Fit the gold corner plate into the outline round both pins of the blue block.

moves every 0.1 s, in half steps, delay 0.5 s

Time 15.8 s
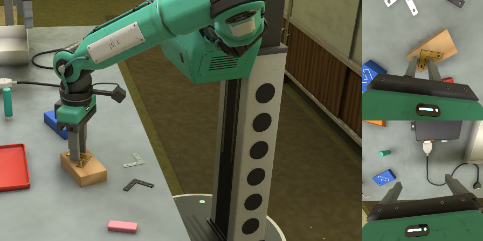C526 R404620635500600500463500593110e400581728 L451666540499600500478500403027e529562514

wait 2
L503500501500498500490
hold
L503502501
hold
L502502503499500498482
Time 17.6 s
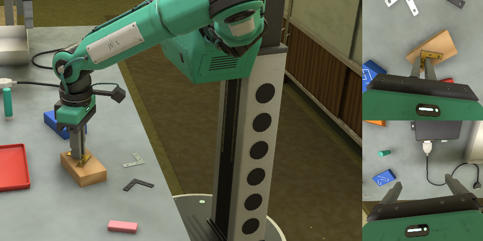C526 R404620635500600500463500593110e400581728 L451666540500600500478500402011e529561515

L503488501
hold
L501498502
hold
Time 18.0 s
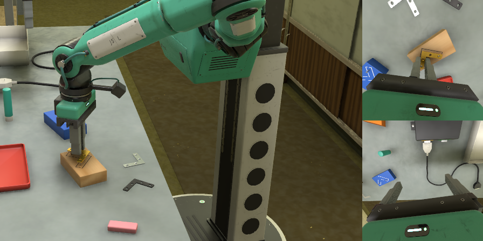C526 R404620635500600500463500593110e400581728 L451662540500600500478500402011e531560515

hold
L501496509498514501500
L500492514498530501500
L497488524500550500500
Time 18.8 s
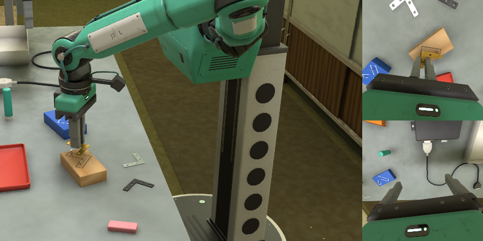C526 R404620635500600500463500593110e400581728 L451659541500600499469499405011e531559515

L493490539500576500500
L493492539500576500500
L493492539500578500500
L491494540500578500500
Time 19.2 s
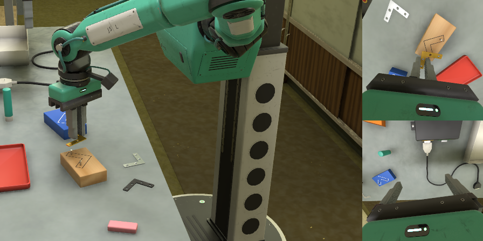C526 R404620635500600500463500593110e400581728 L449656548500600499427499432011e529560515

L491496540500576500500
L491496540500576500500
L493498539500578500500
L493498539500578500500
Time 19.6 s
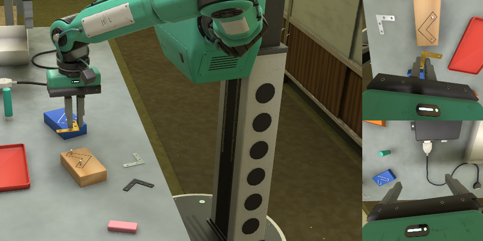C526 R404620635500600500463500593110e400581728 L447654556500600499402500481011e524560516

L494502541500578500500
L491502540500576500500
L491506540500576500500e450520508
L491508540500576500500e450522508
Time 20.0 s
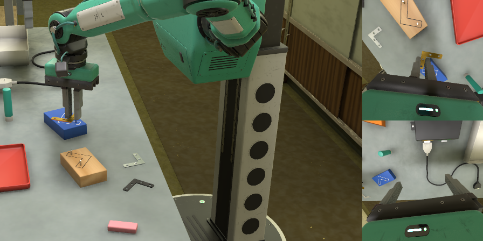C526 R404620635500600500463500593110e400581728 L445653564499600499407500536011e519560517

L495512538500576500500e451522510
L492518535500578500500e451524510
L494522531500574500500e454528507
L496524522500562500500
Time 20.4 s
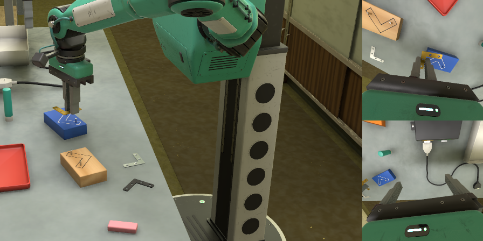C526 R404620635500600500463500593110e400581728 L443654572499600499440500580011e512562519

L497522514500546500500
L500518507500526500500
L502514503
hold
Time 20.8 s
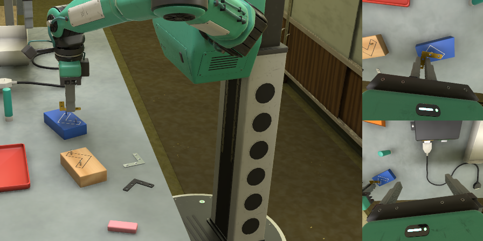C526 R404620635500600500463500593110e400581728 L441657579500600499491501600011e505565520

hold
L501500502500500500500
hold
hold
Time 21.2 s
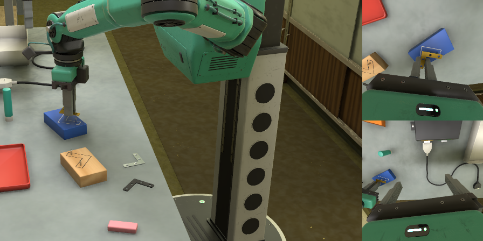C526 R404620635500600500463500593110e400581728 L440661581499600499514501599011e502567521

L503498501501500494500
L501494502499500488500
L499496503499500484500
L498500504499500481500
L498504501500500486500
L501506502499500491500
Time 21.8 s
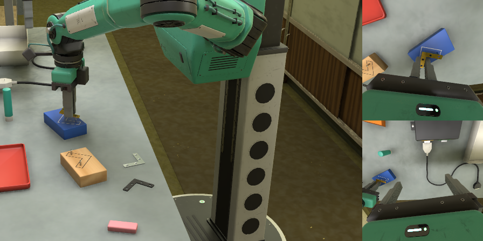C526 R404620635500600500463500593110e400581728 L440661581500600499514501599011e501567521

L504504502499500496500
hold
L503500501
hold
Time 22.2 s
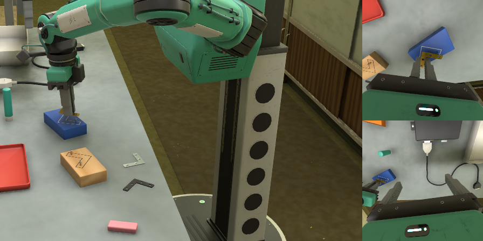C526 R404620635500600500463500593110e400581728 L440660581512599499514499599011e497567523

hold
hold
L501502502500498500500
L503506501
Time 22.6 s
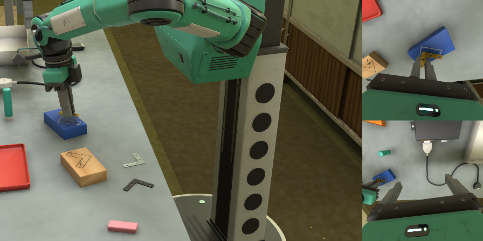C526 R404620635500600500463500593110e400581728 L440661581515599499514499599011e496567524

L503510501
L503510501
L501508502
L501506502
hold
L503504501
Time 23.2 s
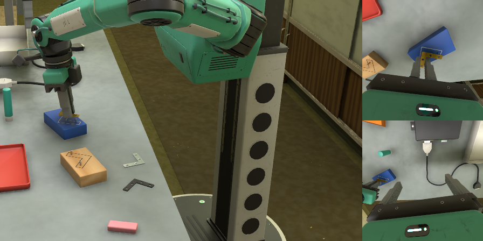C526 R404620635500600500463500593110e400581728 L440662580515599499513499599011e496568524

L503506501
L501508502
L501510502
L501512502
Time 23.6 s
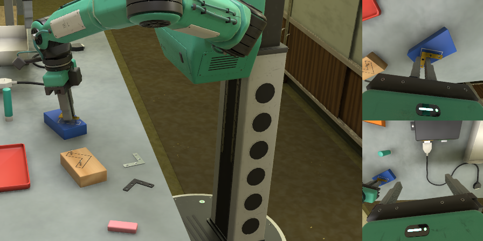C526 R404620635500600500463500593110e400581728 L440663580515599499513499599011e495568524

L503510501
L503506501
hold
hold
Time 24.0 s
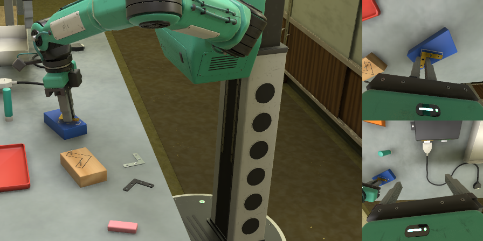C526 R404620635500600500463500593110e400581728 L440664580515599499513499599011e495569524

hold
hold
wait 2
L501502502500500500510
L503500501500500500509
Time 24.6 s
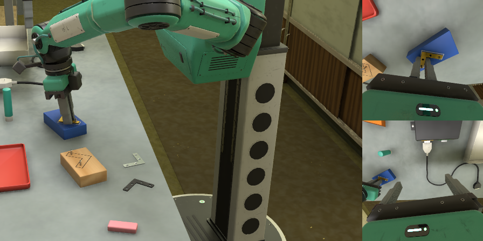C526 R404620635500600500463500593110e400581728 L440666580515599499513499599011e494570524

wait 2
L502496503
L502488503500500500508
L501474502
L501460502500500500513
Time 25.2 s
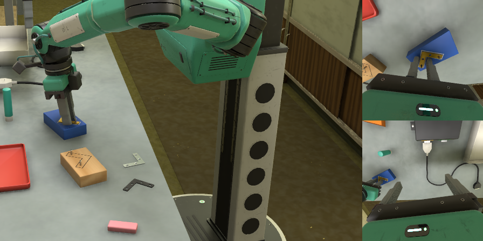C526 R404620635500600500463500593110e400581728 L440666580515599499513499599020e494570524

L503440501
L503426501500500500505
L503424501
L501432502
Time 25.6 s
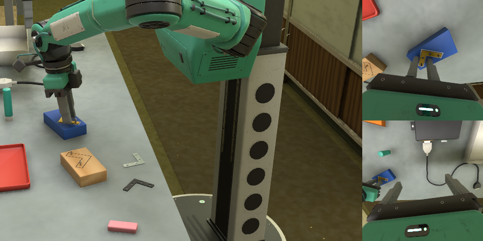C526 R404620635500600500463500593110e400581728 L440663580515599499513499599028e495568524

L501450502
L502466503
L504484502
hold
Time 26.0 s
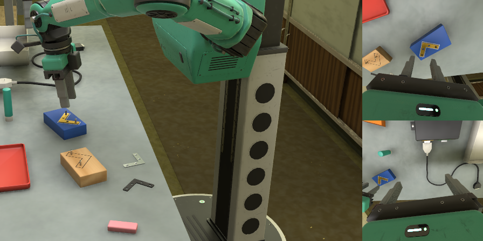C526 R404620635500600500463500593110e400581728 L440649580515599500513499599040e500562524

hold
hold
hold
hold
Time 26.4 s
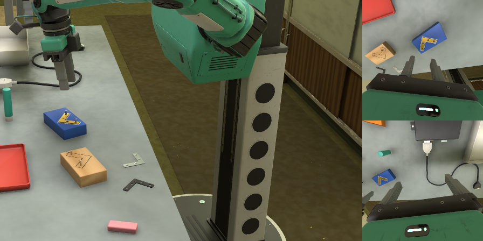C526 R404620635500600500463500593110e400581728 L440641580515599500513498599040e503559525

hold
hold
hold
hold
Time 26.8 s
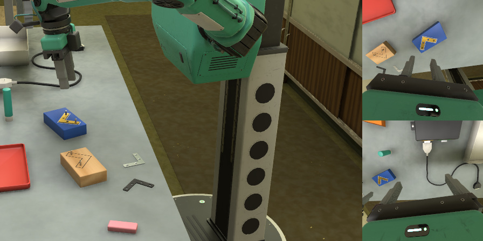C526 R404620635500600500463500593110e400581728 L440641580515599500513498599040e503559525

hold
hold
hold
hold
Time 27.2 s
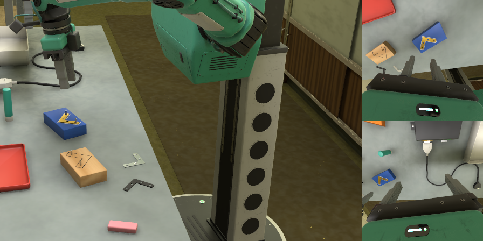C526 R404620635500600500462500593110e400581728 L440641580515599500513499599040e503559525

done
